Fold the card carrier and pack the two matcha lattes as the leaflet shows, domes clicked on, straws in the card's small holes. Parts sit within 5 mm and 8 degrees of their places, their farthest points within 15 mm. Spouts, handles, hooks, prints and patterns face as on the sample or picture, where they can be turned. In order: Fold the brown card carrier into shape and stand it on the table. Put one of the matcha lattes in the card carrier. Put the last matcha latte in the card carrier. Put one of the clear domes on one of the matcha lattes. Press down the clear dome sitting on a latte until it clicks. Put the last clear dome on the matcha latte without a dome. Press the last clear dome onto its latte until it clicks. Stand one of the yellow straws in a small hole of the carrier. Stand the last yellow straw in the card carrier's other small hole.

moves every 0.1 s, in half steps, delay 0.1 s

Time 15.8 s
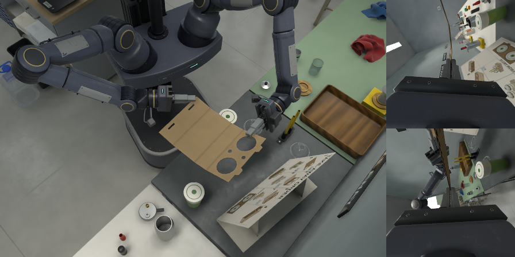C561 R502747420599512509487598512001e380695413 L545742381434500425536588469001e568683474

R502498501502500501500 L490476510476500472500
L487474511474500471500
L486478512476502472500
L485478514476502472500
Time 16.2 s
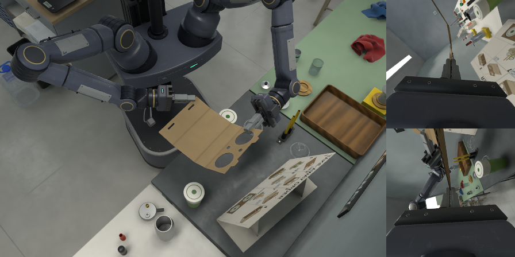C561 R502747420599513509486598513001e381693414 L543738382435500424553572455001e566678476

L484480515474500471500
L484480515474500471500
L483482517474500471500
L483484517476502472500
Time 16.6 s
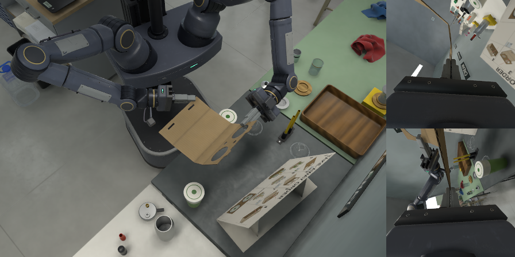C561 R502747420599513509486598513001e381693414 L540733385435500424566550443001e565674479

L483486517476502472500
L481486519476500472500
L481488519476500472500
L481490519474502471500
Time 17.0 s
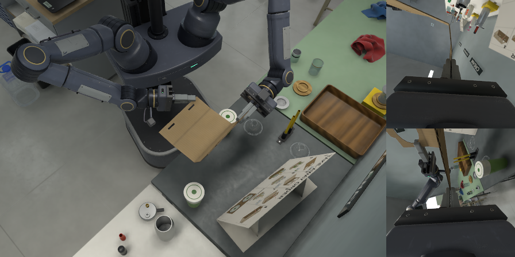C561 R502747420599513509486598513001e381693414 L536731388435500424574524437001e564670482

L480492520474502471500e489488505
L480494520474500471500
L480496520476500472500
L481498519476502472500
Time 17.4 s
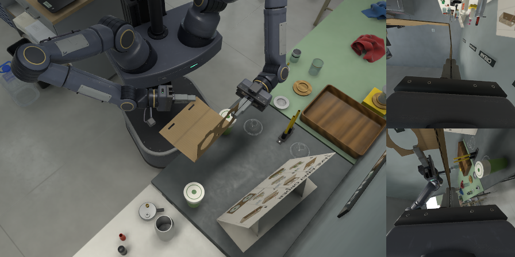C561 R502747420599513509486598513001e381693413 L532729392435500424576496435001e562667483

L484500515474502471500
L486500512474500471500
L489500512474500471500
L492500511474500471500
